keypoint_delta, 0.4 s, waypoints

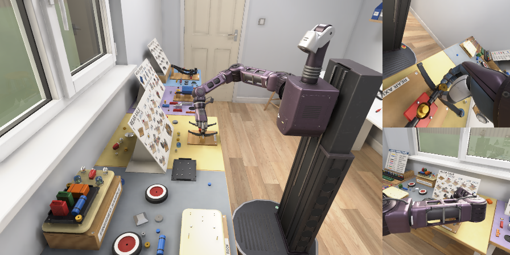R 85 642 1083, 0 100 1, 18 1 -98, 13, tips 13 26 104, 20 52 105, 5 51 105, -8 34 53, -18 33 48. Base. Camera 734, 2 50 86, 100 -3 0

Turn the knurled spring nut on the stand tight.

R501499500513501484485501513t502513496i499493498m500497499r500500498l500500497 B500500500
